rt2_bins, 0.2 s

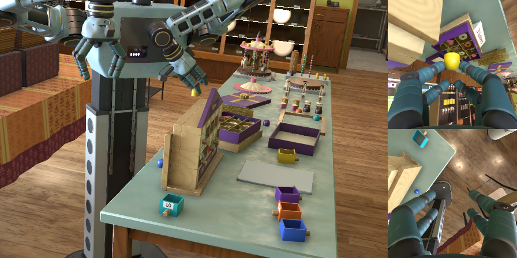R 423 -281 315, -1 0 -100, -10 -100 0, 54, tips 19 -35 131, 19 35 131, -19 35 131, -19 -35 131. L 235 129 216, 1 68 -73, -100 2 -1, 20, tips 19 17 131, 19 -19 131, -19 -12 129, -19 11 129. Base. Camera 1533 -707 582, -80 51 -32, 51 85 9

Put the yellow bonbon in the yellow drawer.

0 128 128 128 128 128 128 132 128 128 128 128 128 128 128 128 128 128 128 128 147 166 128 114 127 151 243 128 128 128 128 128 128 128 128 128 128 128 128 128 128 128
